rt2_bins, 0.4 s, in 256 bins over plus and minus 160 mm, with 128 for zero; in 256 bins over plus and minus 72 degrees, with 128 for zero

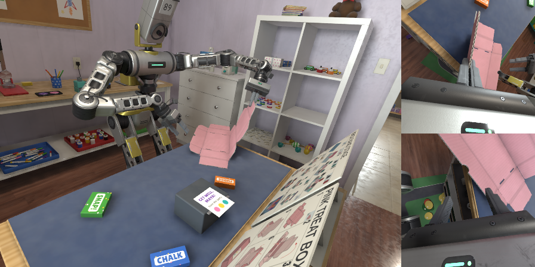R 358 -40 58, 43 50 -75, 87 0 50, 70. L 599 186 230, 14 -59 -80, -83 -51 22, 2. Base. Camera 1021 -754 494, -55 73 -41, 76 64 11

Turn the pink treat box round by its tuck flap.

0 128 128 128 128 128 128 92 126 85 133 136 113 89 255 128 128 128
